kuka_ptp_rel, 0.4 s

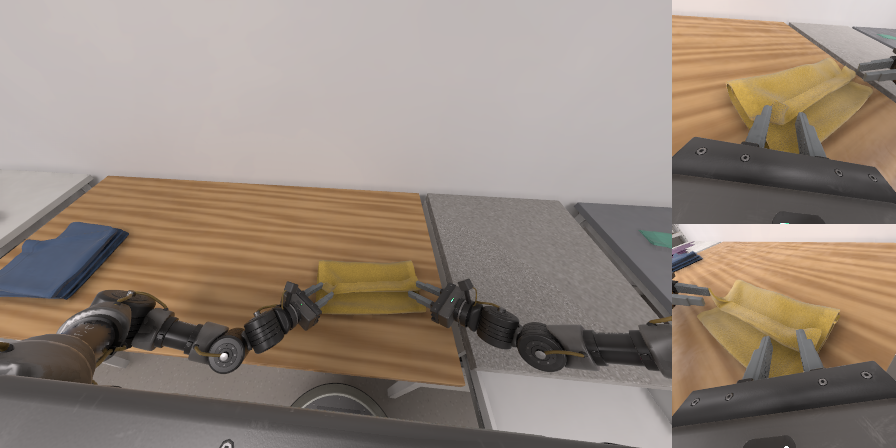R joints 56 57 -123 110 31 -5 -126, 455 -209 189, 58 71 -40, 78 -63 0, 34. L joints 36 38 -108 117 46 -35 -148, 426 69 189, 71 -57 -41, -63 -78 0, 34. Torso joints 807. Base. Head 5 48. Camera 128 7 829, 67 6 -74, 9 -100 0

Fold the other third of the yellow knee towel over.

R: PTP_REL {A1 0.37, A2 1.82, A3 -0.19, A4 1.54, A5 -0.38, A6 0.45, A7 -0.58}
L: PTP_REL {A1 -0.76, A2 1.28, A3 -0.01, A4 2.32, A5 1.10, A6 -0.09, A7 -2.01}
